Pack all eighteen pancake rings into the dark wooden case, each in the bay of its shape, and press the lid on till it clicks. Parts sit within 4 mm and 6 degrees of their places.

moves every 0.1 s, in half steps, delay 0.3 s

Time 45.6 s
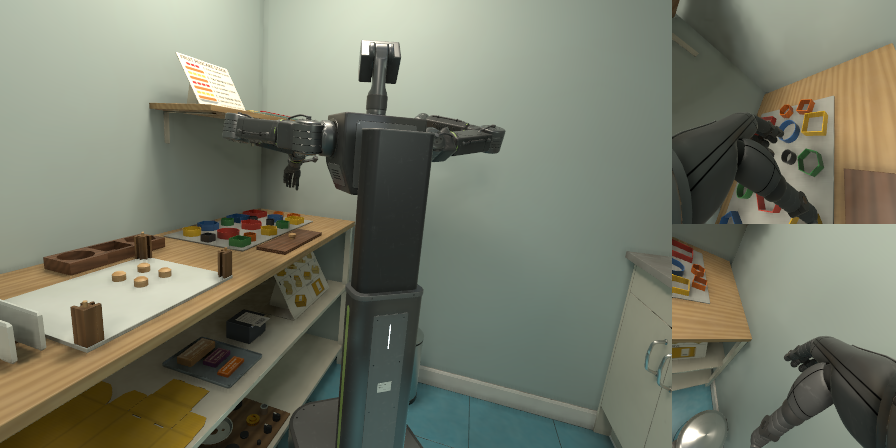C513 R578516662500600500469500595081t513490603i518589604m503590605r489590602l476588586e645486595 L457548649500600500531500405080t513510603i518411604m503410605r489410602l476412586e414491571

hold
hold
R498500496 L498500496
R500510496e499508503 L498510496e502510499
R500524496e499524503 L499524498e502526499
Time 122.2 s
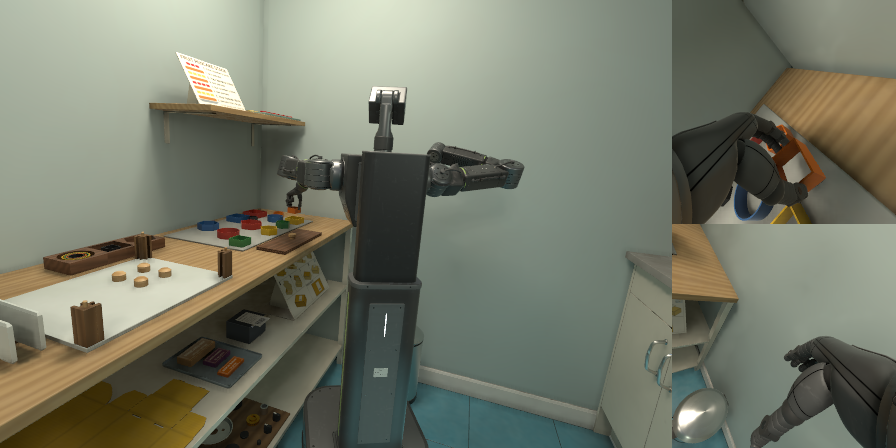C513 R600545655500600500488500599081t513490603i518589604m503590605r489590602l476588586e665517590 L451581715499600501582501443045t513491604i520433605m505433605r492466550l482466545e453525627

hold
hold
L500498496502498499500 B500500505
B500501519
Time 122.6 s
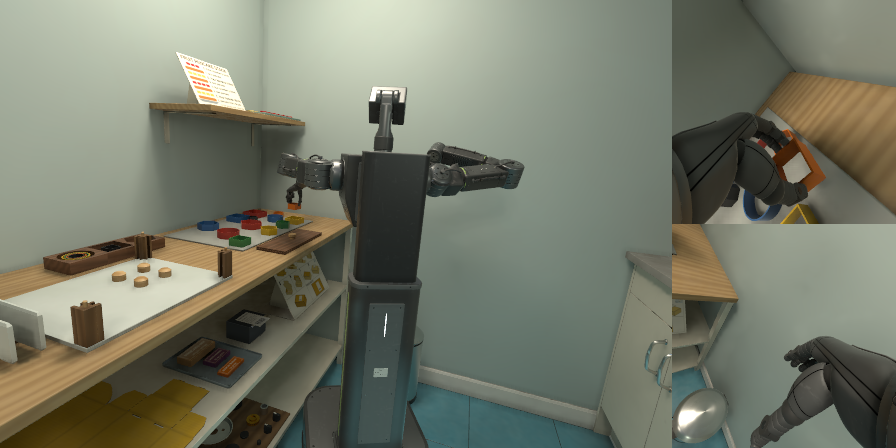C513 R600545655500600500488500599081t513490603i518589604m503590605r489590602l476588586e665517590 L451578715499600500582501443045t513491604i520433605m505433605r492465548l482465543e453524627

B500502537
B500502552
B500502558
L496500497 B500502554
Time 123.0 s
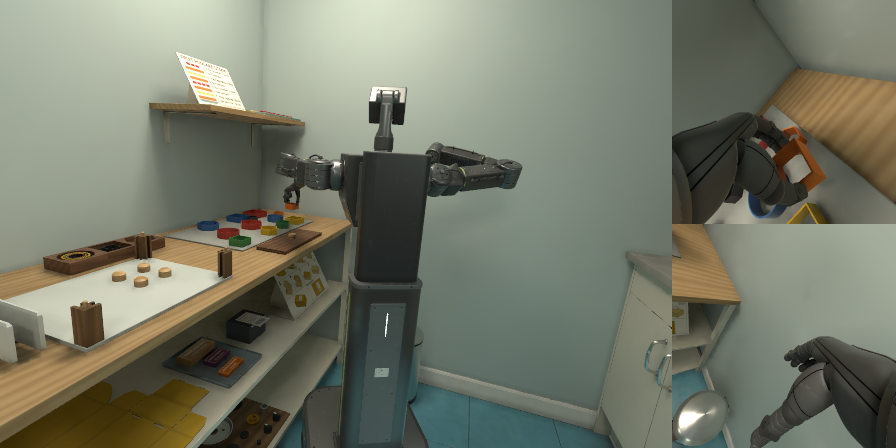C513 R592545659500600500481500598081t513490603i518589604m503590605r489590602l476588586e662517596 L440578708499600501586502449045t513491604i520433605m505433605r492465548l482465543e449524622

B500502540
B500501521
hold
hold
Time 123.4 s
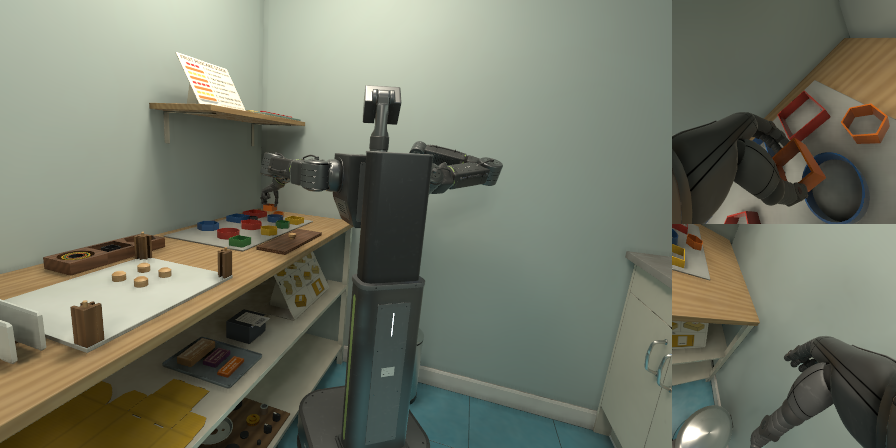C513 R576545665500600500469500595081t513490603i518589604m503590605r489590602l476588586e653517613 L418578694499600501592501461045t513491604i520433605m505433605r492465548l482465543e438524608

hold
hold
hold
L487496478
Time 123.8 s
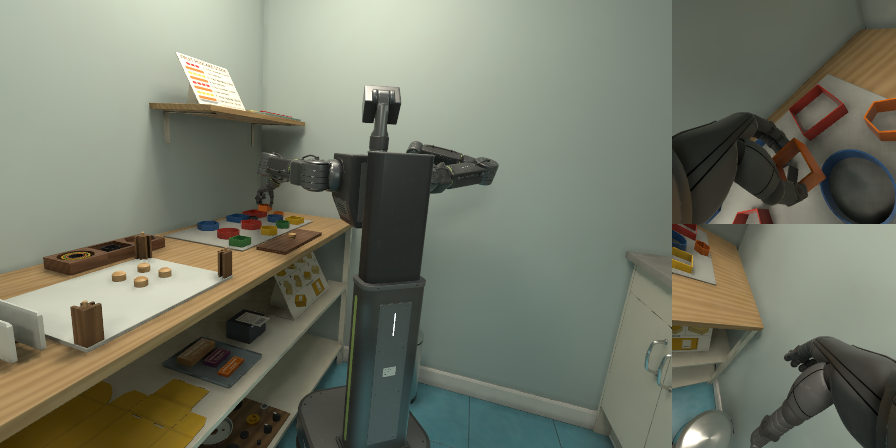C513 R575545665500600500468500595081t513490603i518589604m503590605r489590602l476588586e652517614 L417578692499600501592501462045t513491604i520433605m505433605r492465548l482465543e437524607

L473494455
L450492418e425474430
L430494387e409466402
L418496367
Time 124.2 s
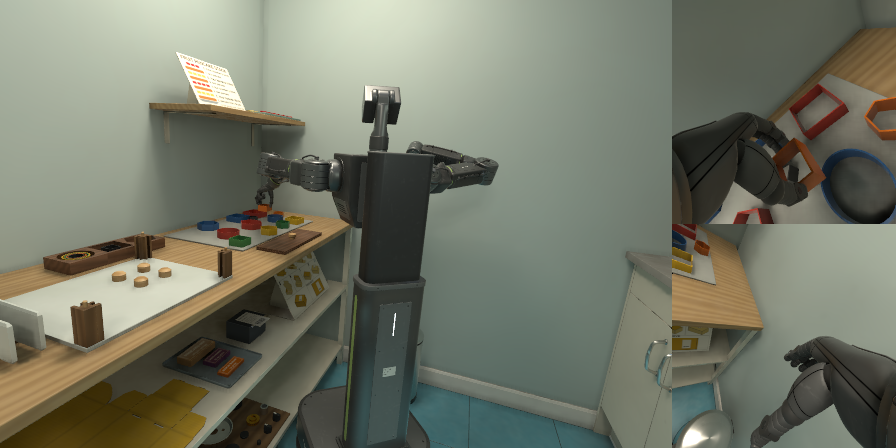C513 R575545665500600500468500595081t513490603i518589604m503590605r489590602l476588586e652517614 L416578690499600501592502461045t513491604i520433605m505433605r492465548l482465543e434523604

L413498358499498498500
L414498355
L413498358
L413500358e448504365
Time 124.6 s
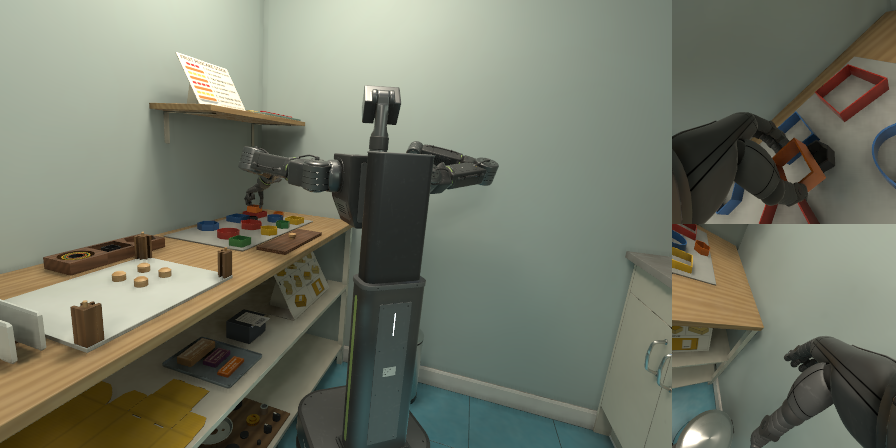C513 R575545665500600500468500595081t513490603i518589604m503590605r489590602l476588586e652517614 L404577671498600502592502462045t513491604i520433605m505433605r492465548l482465543e419519586

L413500358e460508361
L413502358e471510362
L415502357
L415504357
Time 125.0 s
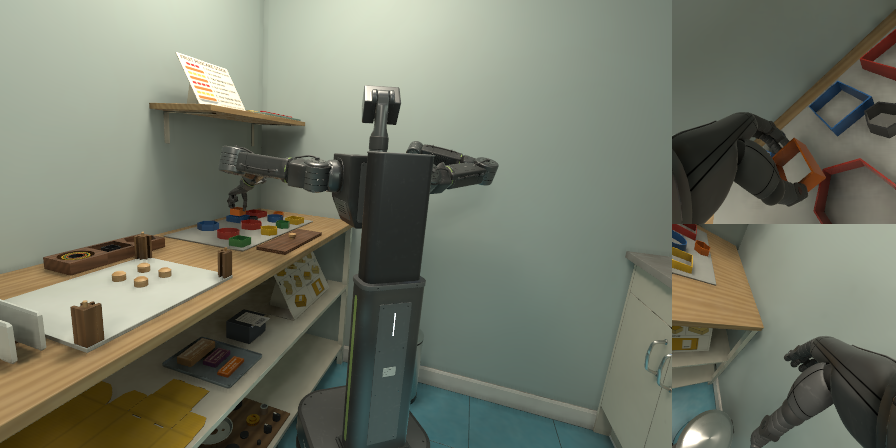C513 R575545665500600500468500595081t513490603i518589604m503590605r489590602l476588586e652517614 L390577648498600501593502462045t513491604i520433605m505433605r492465548l482465543e409519563

L414502360
L414502360
L414502360
L416504359498498501500
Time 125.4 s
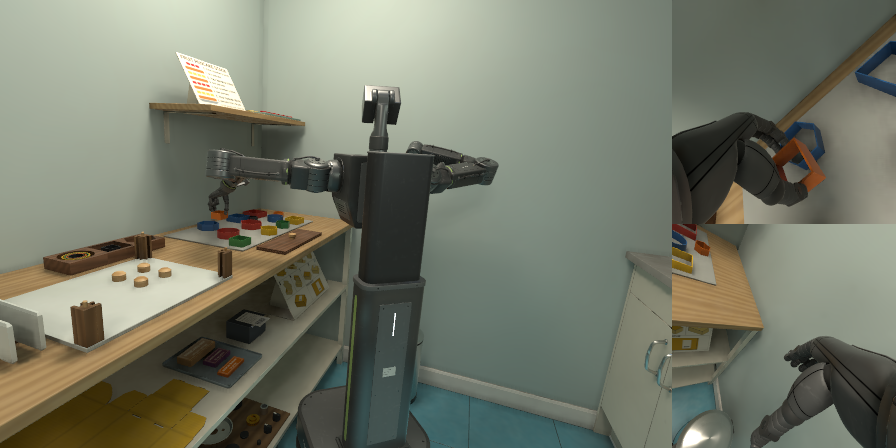C513 R575545665500600500468500595081t513490603i518589604m503590605r489590602l476588586e652517614 L375578625499600501593502462045t513491604i520433605m505433605r492465548l482465543e407523540

L416504359
L416506359
L414504360500498500500
L415506361
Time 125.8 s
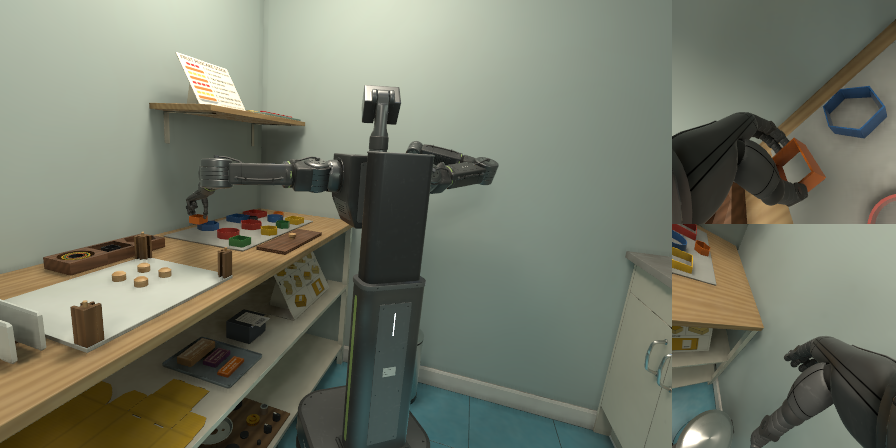C513 R575545665500600500468500595081t513490603i518589604m503590605r489590602l476588586e652517614 L361578602499600501593501462045t513491604i520433605m505433605r492465548l482465543e411528522

L415506361
L417506360e521516461
L416506359e520516468
L416506359e510516484
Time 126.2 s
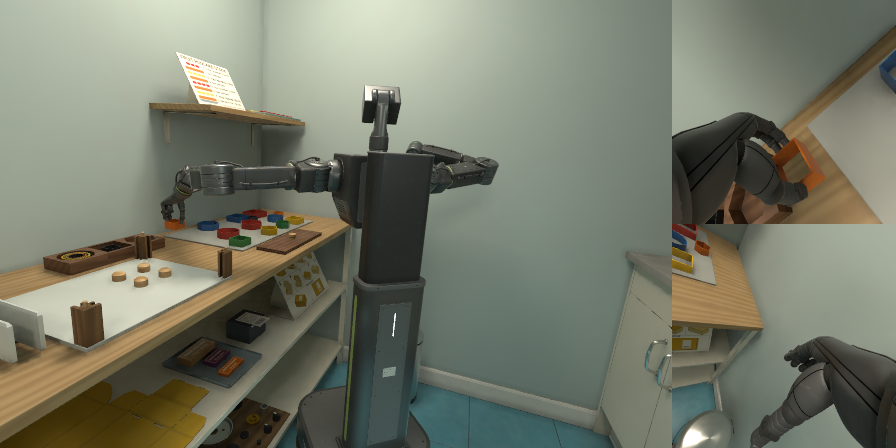C513 R575545665500600500468500595081t513490603i518589604m503590605r489590602l476588586e652516614 L347580579500600501593501463045t513491604i520433605m505433605r492465548l482465543e416530510

L416508359
L417510360499498503500t500485498m501507498r500499499l500499499
L420512366
L434510390
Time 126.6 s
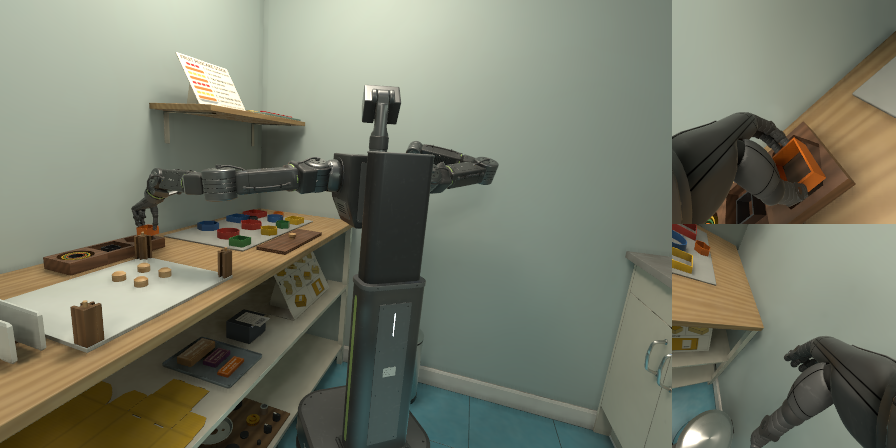C513 R575545665500600500468500595081t513490603i518589604m503590605r489590602l476588586e652516614 L333581556500600501593501463045t513491604i520433605m505433605r492465548l482465543e418533507

L451506419
L473502455
hold
hold
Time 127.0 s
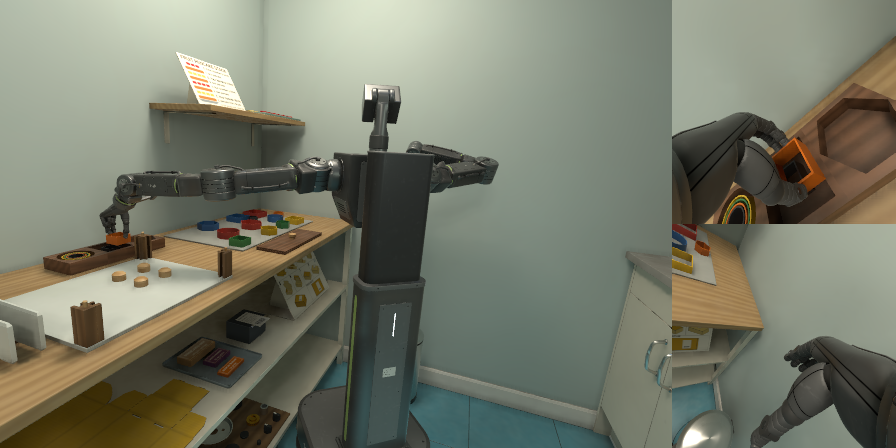C513 R575545665500600500468500595081t513490603i518589604m503590605r489590602l476588586e652516614 L322583537499600501593501464045t512491604i520433605m506433605r492465547l482464542e415533511

hold
hold
hold
Lt502485499r500499500
L503496501
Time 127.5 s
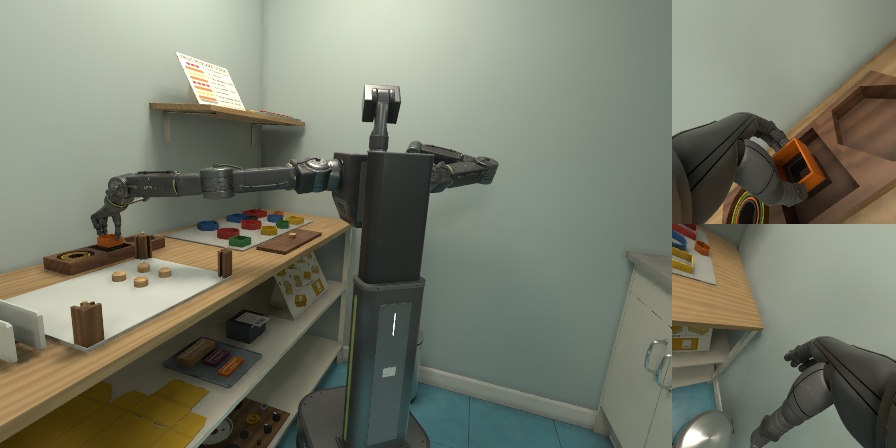C513 R575545665500600500468500595081t513490603i518589604m503590605r489590602l476588586e652516614 L320583534499600501593501464045t512491604i520433605m506433605r492465547l482464542e415532513

hold
hold
L504498500
hold
hold
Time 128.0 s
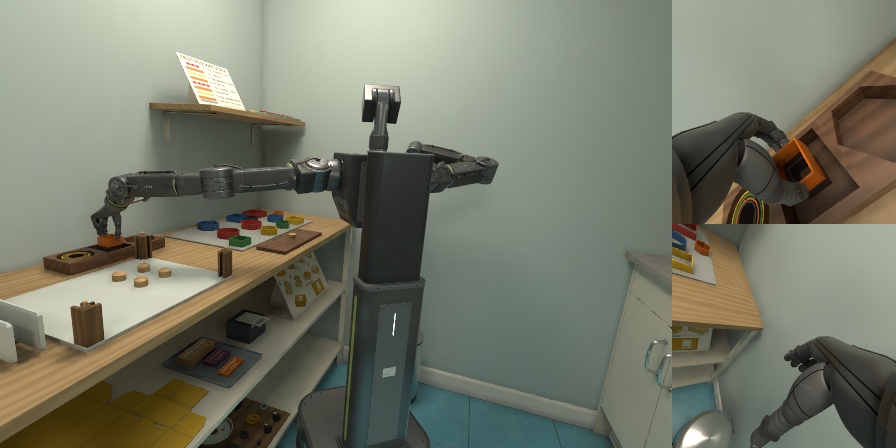C513 R575545665500600500468500595081t513490603i518589604m503590605r489590602l476588586e652516614 L320583534499600501593501464045t513491605i520433605m506433605r492464547l482464542e415532513

hold
L502498499
L502500499
L502504499
L502508499
L501512497
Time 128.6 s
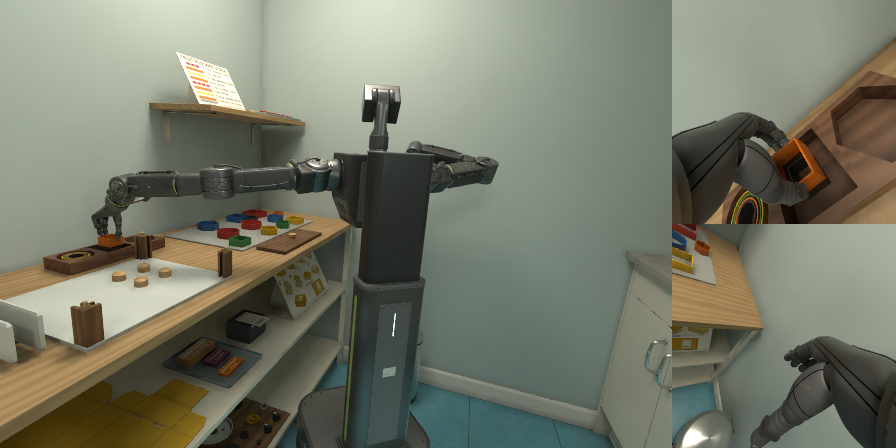C513 R575545665500600500468500595081t513490603i518589604m503590605r489590602l476588586e652516614 L320583534499600501593501464045t513491605i520433605m506433605r492464547l482464542e415532513

L501512497
L504512498
L504512498
L502512499
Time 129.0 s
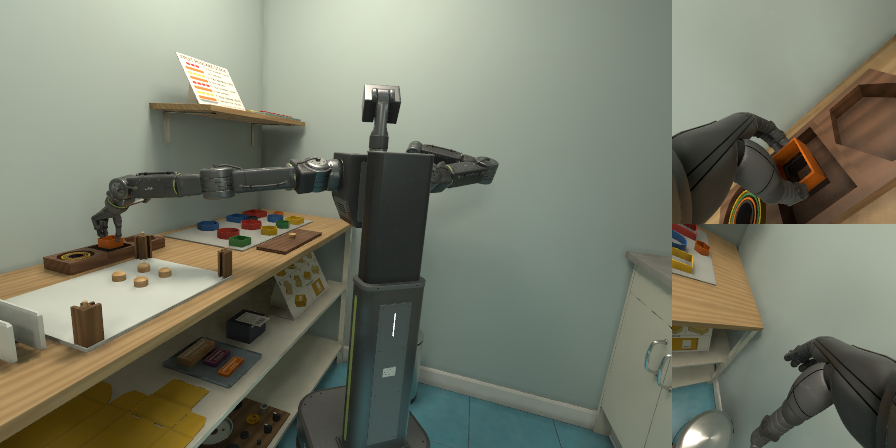C513 R575545665500600500468500595081t513490603i518589604m503590605r489590602l476588586e652516614 L320586534499600501593501464045t513491605i520433605m506433605r492464547l482464542e414533514

L502512499
L502512499
L502514499
L504514498
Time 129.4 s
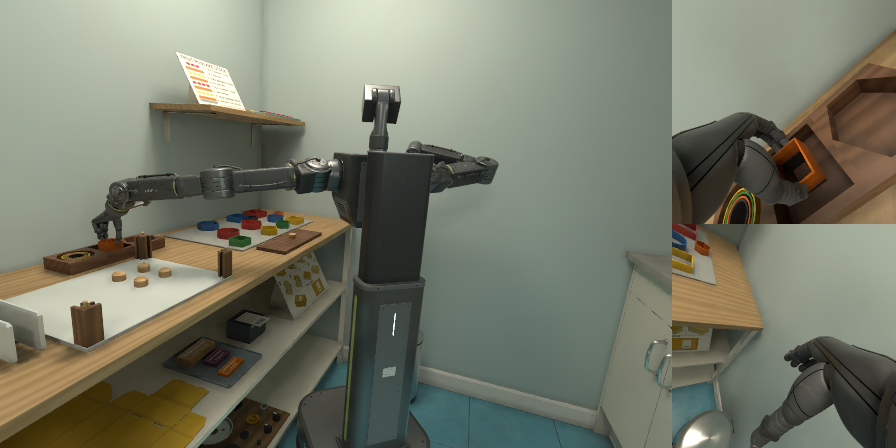C513 R575545665500600500468500595081t513490603i518589604m503590605r489590602l476588586e652516614 L320588534499600501593501464045t513491605i520433605m506433605r492464547l482464542e414533514

L502512499
L500512500
L498510501
L498506501
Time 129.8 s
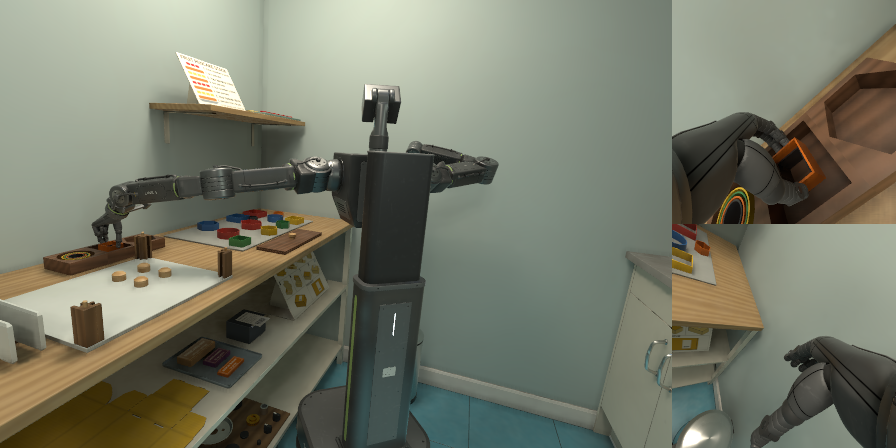C513 R575545665500600500468500595081t513490603i518589604m503590605r489590602l476588586e652516614 L320591534499600501593501464045t513491605i520433605m506433605r492464547l482464542e414533515

hold
hold
hold
hold
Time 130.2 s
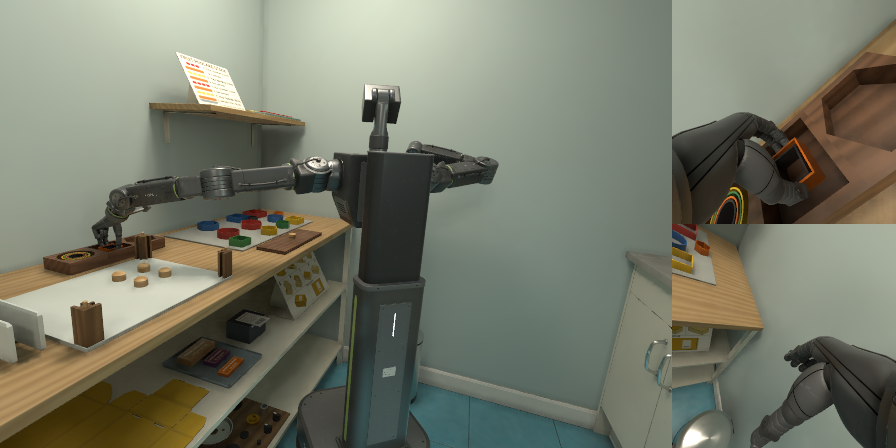C513 R575545665500600500468500595081t513490603i518589604m503590605r489590602l476588586e652516614 L319592535499600501593502464045t513491605i520433605m506433605r492464547l482464542e413534517

Lt499509500i500501500m500501500l501500500
Lt498510499i500501500m500500501
Lt498510499i500499500m500499500
Lt499507499i500499500m500499500
Lt500501500
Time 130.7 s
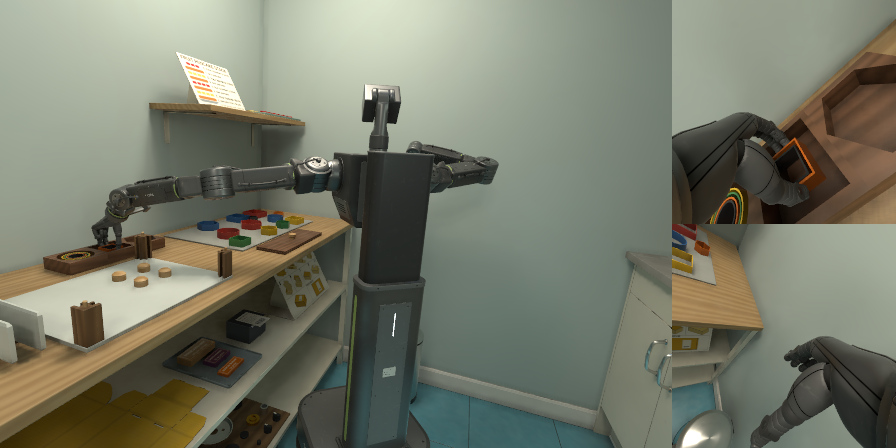C513 R575545665500600500468500595081t513490603i518589604m503590605r489590602l476588586e652516614 L319592535499600501593502464050t513497605i520434605m506434605r492464547l482464542e413534517

Lt501497500
hold
Lt501497500
hold
hold
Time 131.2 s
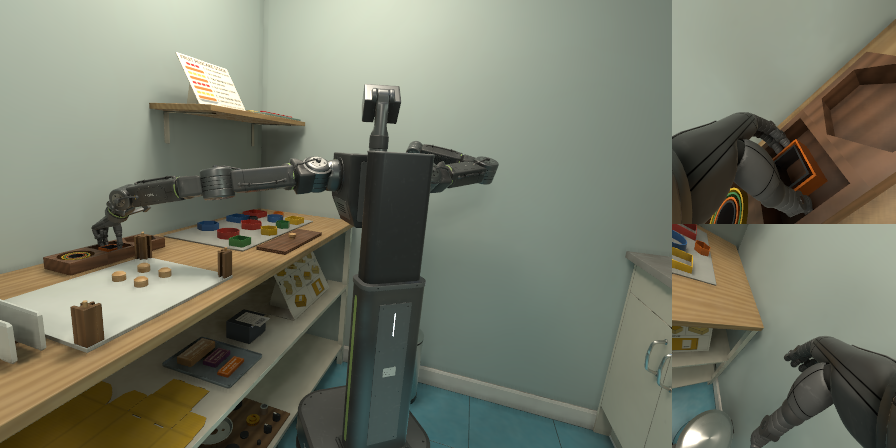C513 R575545665500600500468500595081t513490603i518589604m503590605r489590602l476588586e652516614 L319592535499600501593502464052t512498604i520433605m506433605r492464547l482464542e413534517

L502486499t500496500i500494500m499492500r500503508l501502507
L502470499m499491500l500503507
L501458497m499493500r500502507l500502506
L504456500m500499500l500500501
L513464518500504500500l500500501
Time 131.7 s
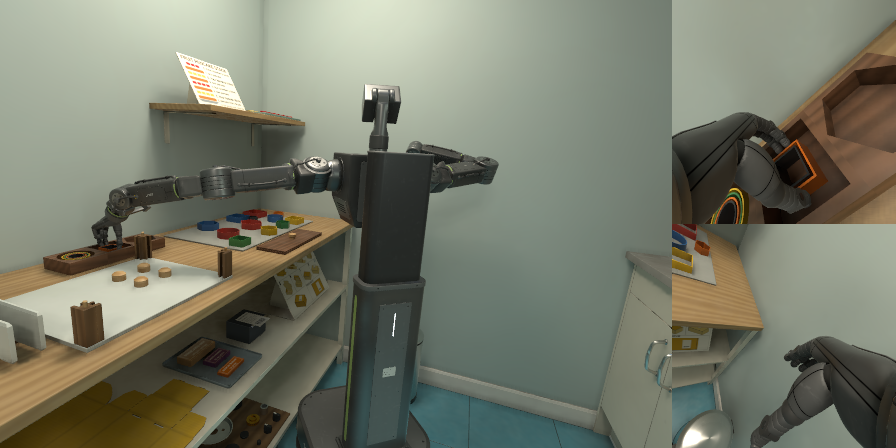C513 R575545665500600500468500595081t513490603i518589604m503590605r489590602l476588586e652516614 L319590535499600501593501464055t513495604i520428605m505426605r492467554l483467548e413533516

L527474540500510500500
L547482577500518500500
L565484608500526500500e515510468
L579486631500530500500
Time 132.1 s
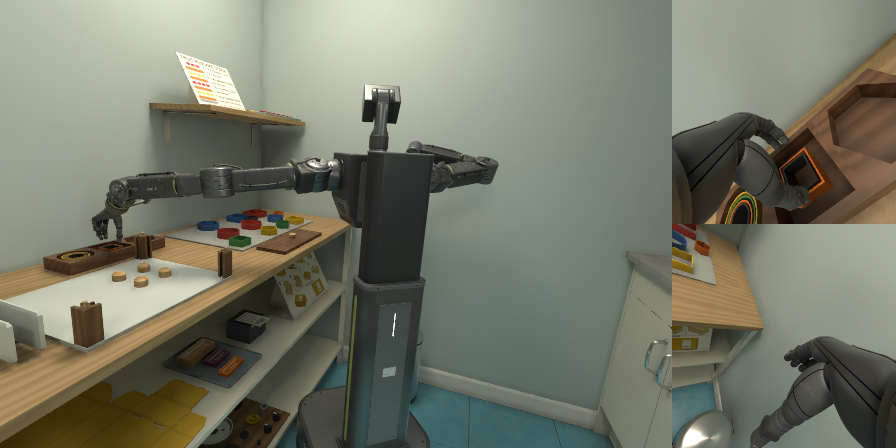C513 R575545665500600500468500595081t513490603i518589604m503590605r489590602l476588586e652516614 L321585537499600500593501462055t513494604i520427605m505426605r492467555l482467549e415532513

L583488640500532500500
L585490643502534499500
L585494643501534497500
L585496643501534497500
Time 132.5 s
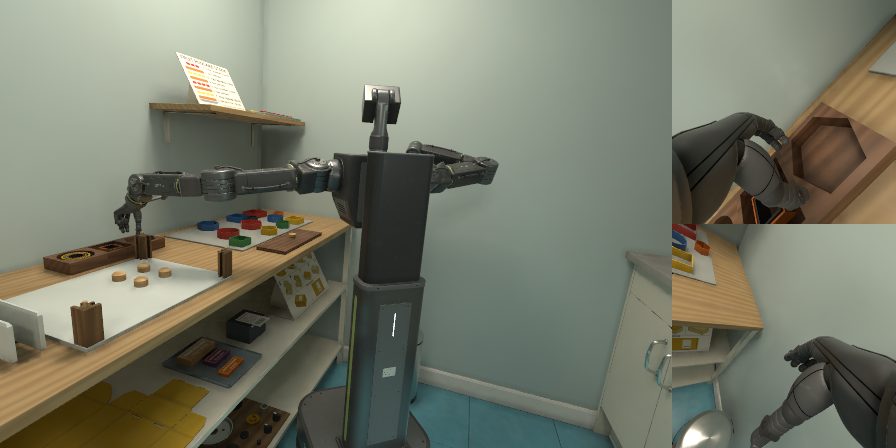C513 R575545665500600500468500595081t513490603i518589604m503590605r489590602l476588586e652516615 L333582559498600500585502447055t513494604i520427605m505426605r492466555l482467550e417533509

L587496642501534497500
L587498642502534499500
L587498642502534499500
L585500643502532499500
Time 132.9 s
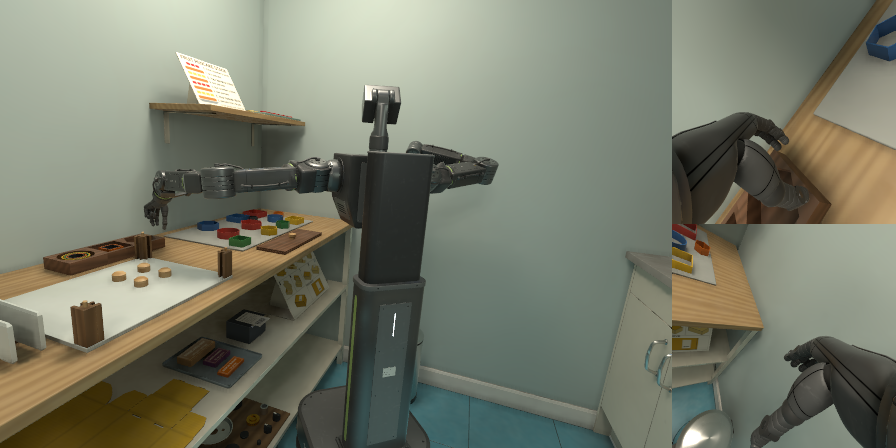C513 R575545665500600500468500595081t513490603i518589604m503590605r489590602l476588586e652516615 L346582583499600500573501432055t513494604i520427605m505426605r492466555l482467550e415531512

L584500641501532497500
L584500641501532497500
L584500641502534499500
L586500640502534499500
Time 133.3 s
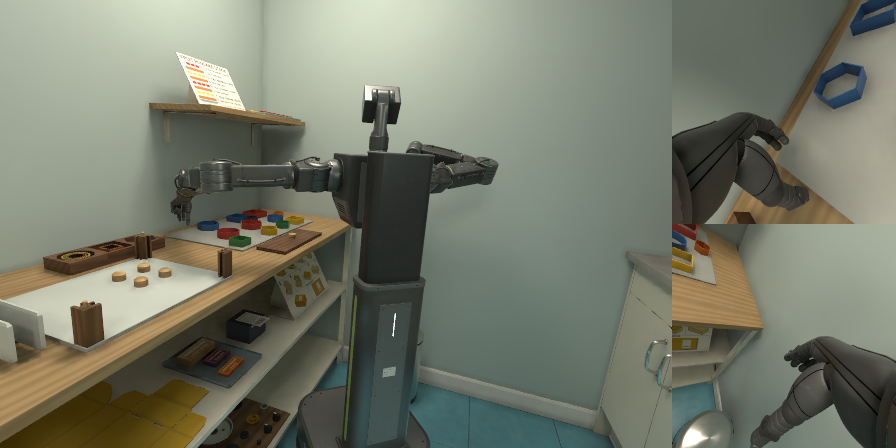C513 R575545665500600500468500595081t513490603i518589604m503590605r489590602l476588586e652516615 L358582604499600500561501421055t513494604i520427605m505426605r492466555l482467550e411528522

L585502639500534500500e489476608
L583502640500532500500e495476614
L583504640500532500500e501478623
L583504640503532501500e508486628
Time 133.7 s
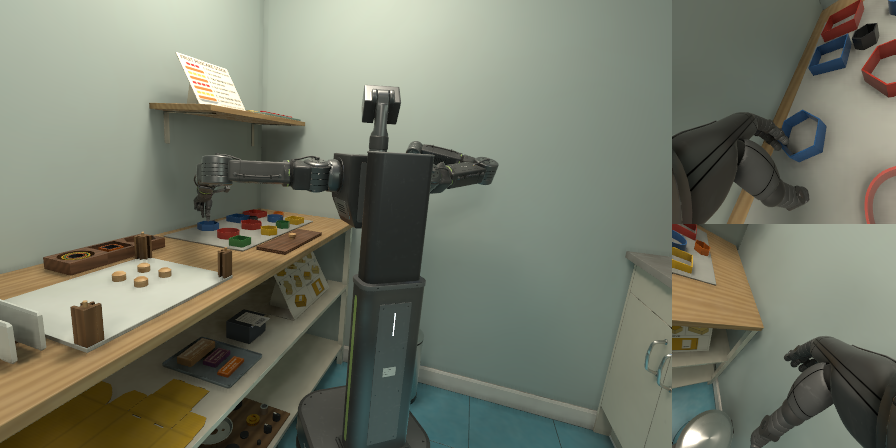C513 R575545665500600500468500595081t513490603i518589604m503590605r489590602l476588586e652516614 L371582627500600500545501411055t513494604i520427605m505426605r492466555l482467550e407525537

L584504641503532501500e518494630
L583506640503532501500e528500631
L583508640502532499500e539510637
L583510640502532499500
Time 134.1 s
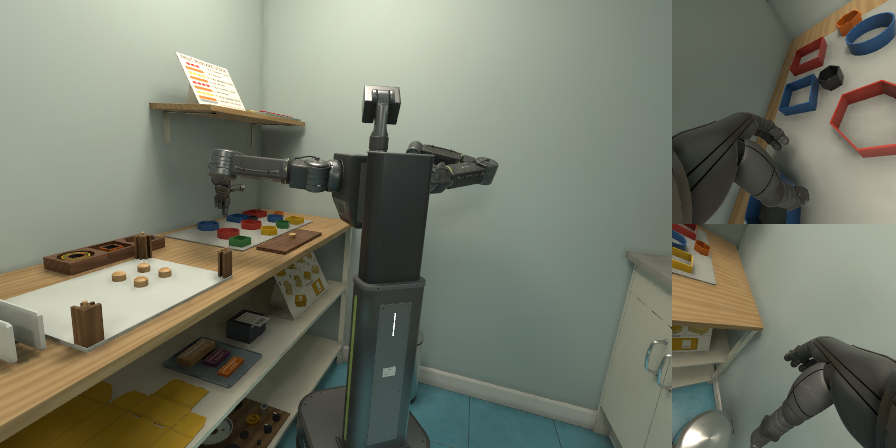C513 R575545665500600500468500595081t513490603i518589604m503590605r489590602l476588586e652517614 L386584654500600500526500403055t513494604i520427605m505426605r492466555l482467550e408522558

L581512636502532499500
L567512612503526501500
L548512579503518501500
L527508540
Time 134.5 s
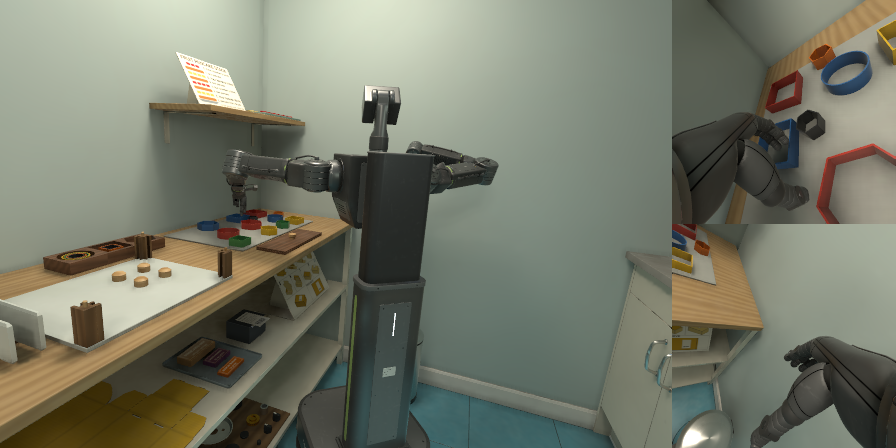C513 R575545665500600500468500595081t513490603i518589604m503590605r489590602l476588586e652517614 L399585677501600500507500400055t513494604i520427605m505426605r492466555l482467550e415524580

hold
L504500503
hold
L499500498500500500500
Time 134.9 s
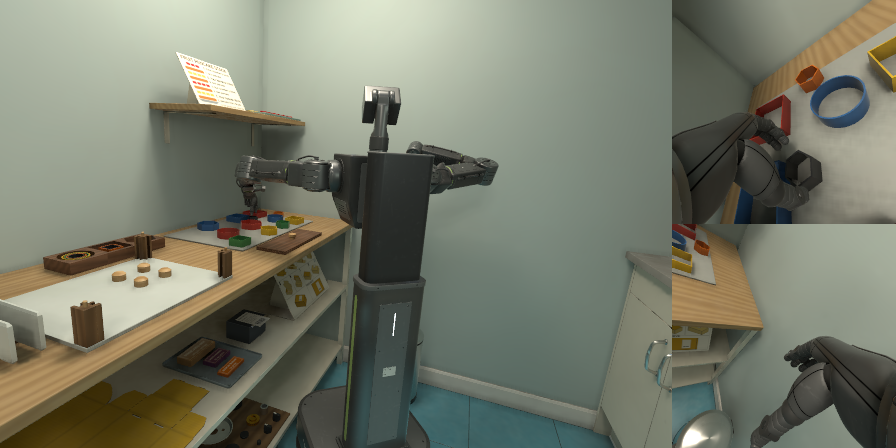C513 R575545665500600500468500595081t513490603i518589604m503590605r489590602l476588586e652517614 L404587685500600501502501400055t513494604i520427605m505426605r492466555l482467550e422528591

hold
hold
hold
hold
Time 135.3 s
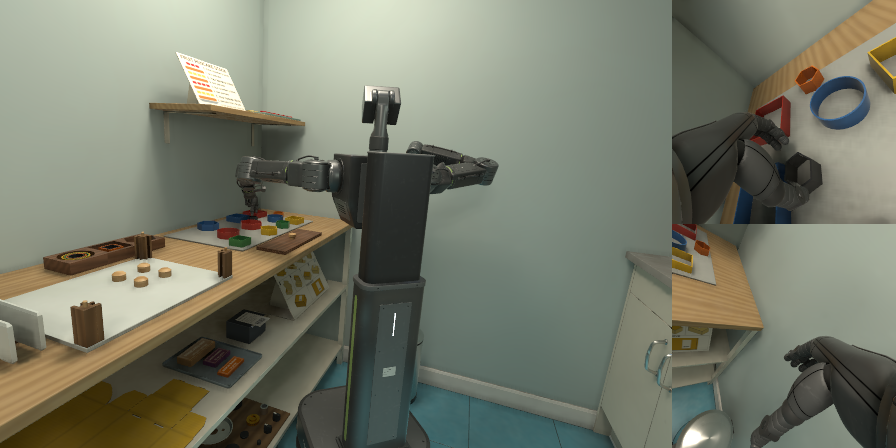C513 R575545665500600500468500595081t513490603i518589604m503590605r489590602l476588586e652517614 L404587685500600501502501400055t513494604i520427605m505426605r492466555l482467550e422528591

hold
L498496496
L497496495
hold
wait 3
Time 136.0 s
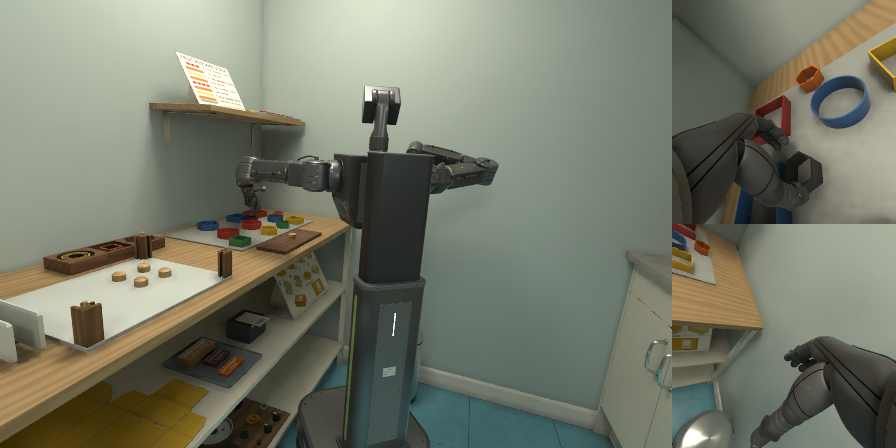C513 R575545665500600500468500595081t513490603i518589604m503590605r489590602l476588586e652517614 L404587685500600501502501400055t513494604i520427605m505426605r492466555l482467550e422528591

L504504498
L505510497
L505516497
L503522496
L501522497
L501520497
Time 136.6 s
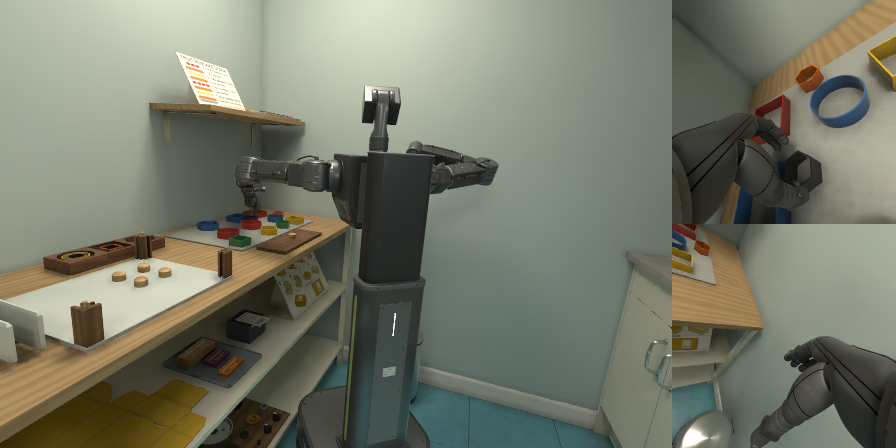C513 R575545665500600500468500595081t513490603i518589604m503590605r489590602l476588586e652517614 L404588685500600501502501400055t513494604i520427605m505426605r492466555l482467550e422529591

L502512499
hold
hold
hold
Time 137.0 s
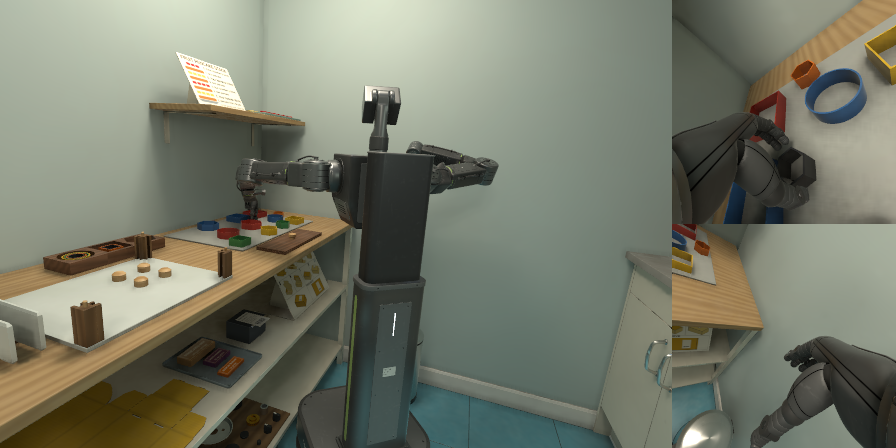C513 R575545665500600500468500595081t513490603i518589604m503590605r489590602l476588586e652517614 L404592685500600501502501400055t513494604i520427605m505426605r492466555l482467550e422531591

Lt500496500i500503500m500503500
Lt500494500i500506500m500505500
hold
Lt500494500i500505500m500505500
Li500505500m500505500
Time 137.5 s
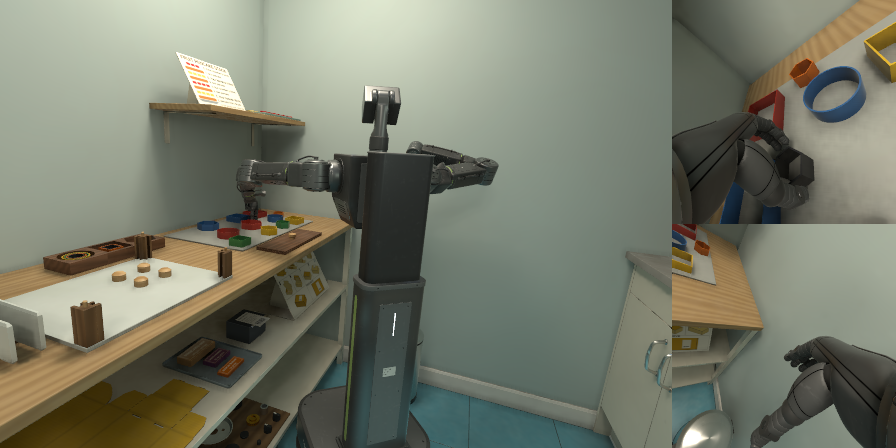C513 R575545665500600500468500595081t513490603i518589604m503590605r489590602l476588586e652517614 L404592685500600501502501400050t513492604i520430605m505429605r492466555l482467550e422531591

Lt500496500i500505500m500505500
Lt500496500i500505500m500505500
Lt500501500i500499500m500505500
Li500500501m500500501
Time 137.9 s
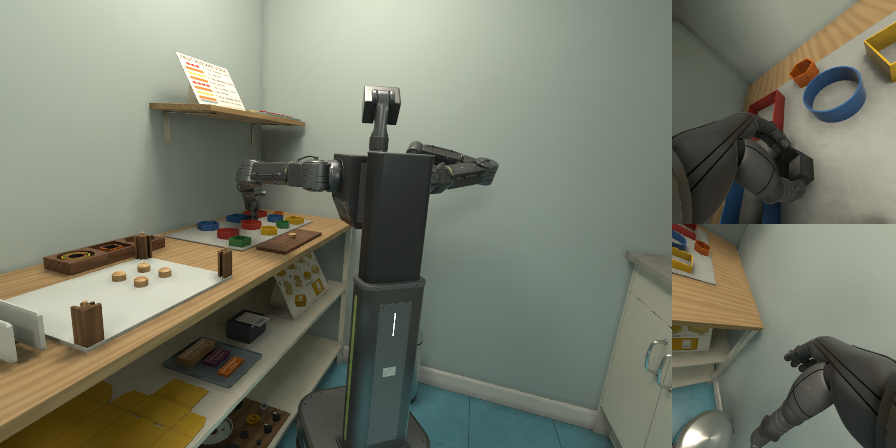C513 R575545665500600500468500595081t513490603i518589604m503590605r489590602l476588586e652517614 L404592685500600501502501400039t513487604i520436605m505435605r492466555l482467550e422531591

Lt500494500i500502500m500501500
Lt501488499i500506499m500503499r500500498l500500498
Lt501485498i499507499m500506498
L501496497t501487498i499507499m500507498r500500497l501500498
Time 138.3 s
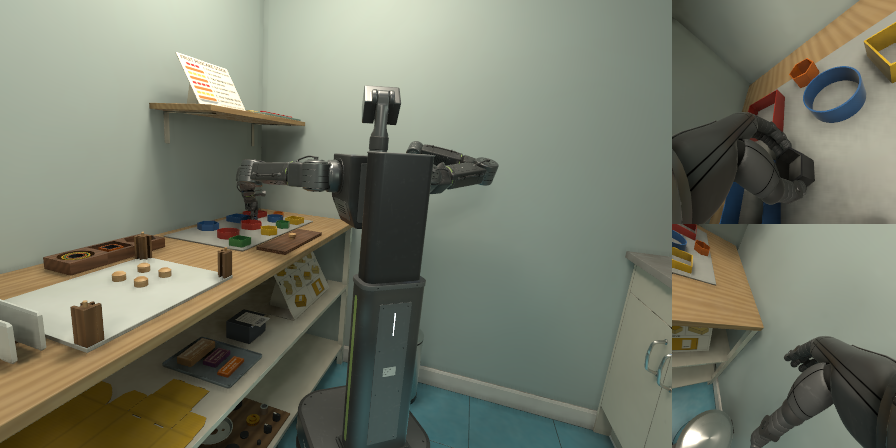C513 R575545665500600500468500595081t513490603i518589604m503590605r489590602l476588586e652517614 L404592685500600501502501400037t513486604i520436606m505436606r492466555l482467550e422531591

L501486497t501486498i499508499m500508498l501500498
L501470497r500500498
L500450496r500500498l500500498
L499438494t501486497r500500498l500500498e493462490
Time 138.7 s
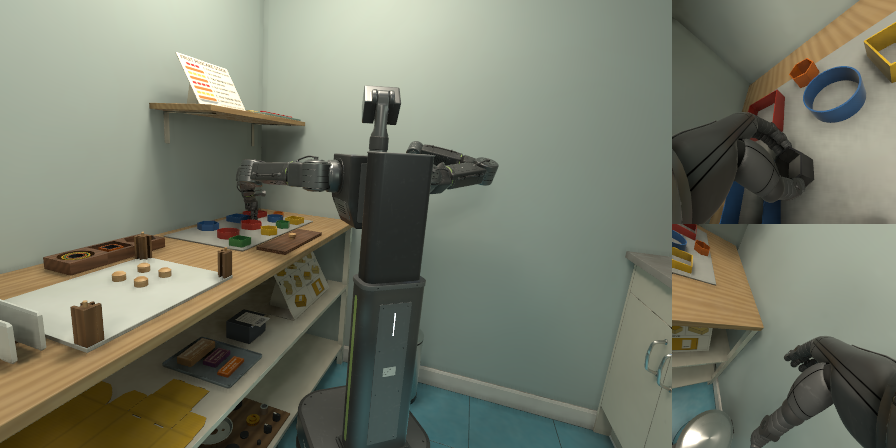C513 R575545665500600500468500595081t513490603i518589604m503590605r489590602l476588586e652517614 L404592685500600501502501400035t513485605i520437606m505437605r492467553l483467547e422531591

L489444479500496500500e485462479
L477458458500490500500r500500498l500500498
L454472420500480500500
L436480389500470500500
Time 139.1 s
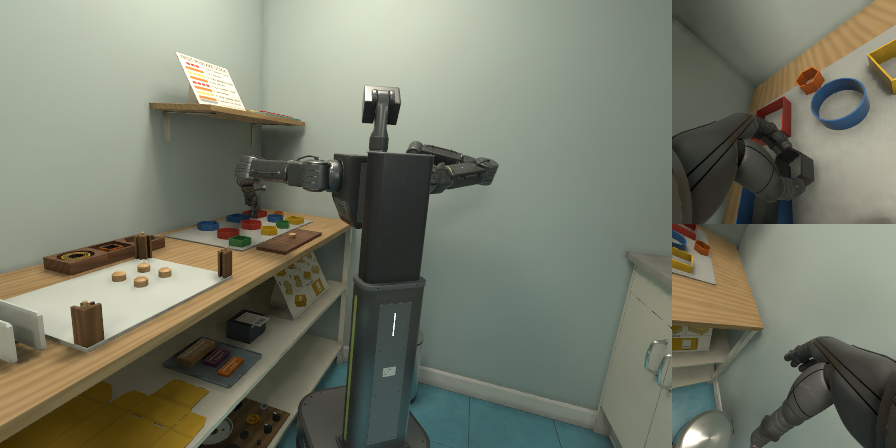C513 R575545665500600500468500595081t513490603i518589604m503590605r489590602l476588586e652517614 L404584684500600501502501400035t513485604i520438606m506437605r492467550l482467545e421526589

L422484367500464500500r499499499l500499499
L418486358500462500500
L417488356499462498500
L418492358499462498500e475498378
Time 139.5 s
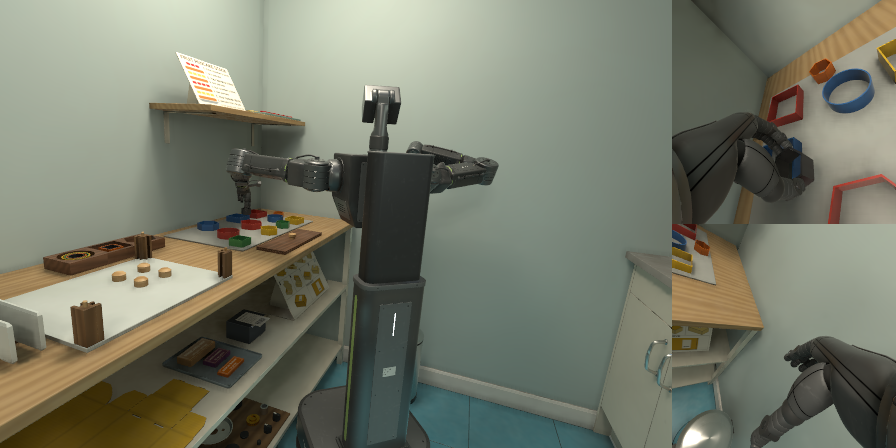C513 R575545665500600500468500595081t513490603i518589604m503590605r489590602l476588586e652517614 L395580669499600501516501401035t513485604i520438606m506437605r492467549l482467544e412520574

L418494358499460498500r500499499l500499499
L418496358498460501500
L417496356498460501500
L415498357498462501500
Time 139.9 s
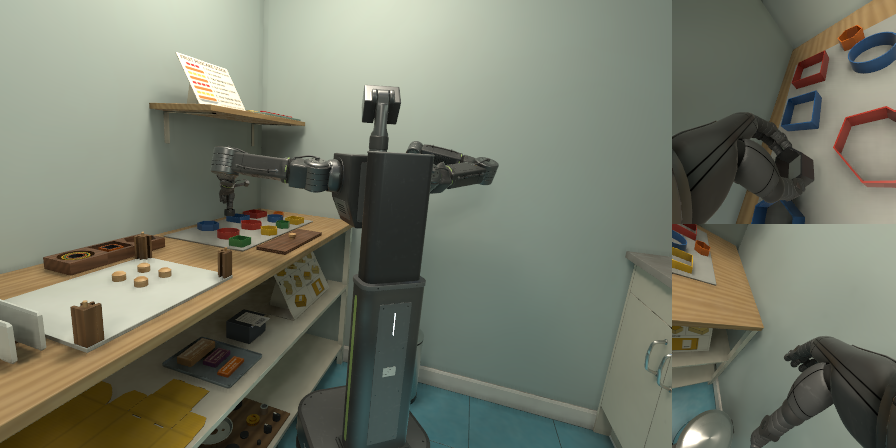C513 R575545665500600500468500595081t513490603i518589604m503590605r489590602l476588586e652517614 L379578643500600501540502408035t513485604i520438606m506437605r491465548l482466543e407520552

L415498357500462500500
L415502357499462498500
L415502357497460499500
L415504357498460501500
